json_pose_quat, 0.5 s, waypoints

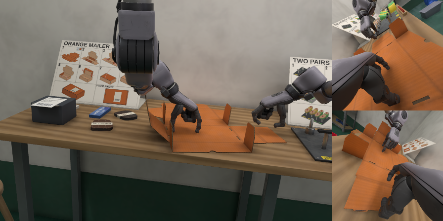R 374 -244 33, 2 9 -100, 27 96 9, 30, tips 15 15 109, 24 76 110, 5 43 74, -11 40 66, -27 38 59. L 351 55 16, 0 -1 -100, -17 99 -1, 50, tips 17 -1 124, 24 -88 125, 5 -43 72, -11 -40 64, -27 -38 58. Base. Camera -601 171 371, 96 -4 -29, -3 -100 6
{"right": {"position": [0.374, -0.244, 0.033], "rotation": [0.003, 0.134, 0.990, 0.043], "gripper": 0.030, "thumb": [0.015, 0.015, 0.109], "index": [0.024, 0.076, 0.110], "middle": [0.005, 0.043, 0.074], "ring": [-0.011, 0.040, 0.066], "little": [-0.027, 0.038, 0.059]}, "left": {"position": [0.351, 0.055, 0.016], "rotation": [0.003, 0.083, -0.997, 0.005], "gripper": 0.050, "thumb": [0.017, -0.001, 0.124], "index": [0.024, -0.088, 0.125], "middle": [0.005, -0.043, 0.072], "ring": [-0.011, -0.040, 0.064], "little": [-0.027, -0.038, 0.058]}, "base": [0.000, 0.000, 0.000]}

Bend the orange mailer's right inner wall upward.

{"right": {"position": [0.383, -0.265, -0.001], "rotation": [0.004, 0.134, 0.990, 0.040], "index": [0.024, 0.077, 0.110], "little": [-0.027, 0.037, 0.059]}, "left": {"position": [0.348, 0.058, 0.002], "rotation": [-0.001, 0.084, -0.996, 0.000], "gripper": 0.047, "thumb": [0.015, -0.004, 0.125], "index": [0.024, -0.088, 0.126], "middle": [0.005, -0.043, 0.073], "ring": [-0.011, -0.040, 0.063]}}
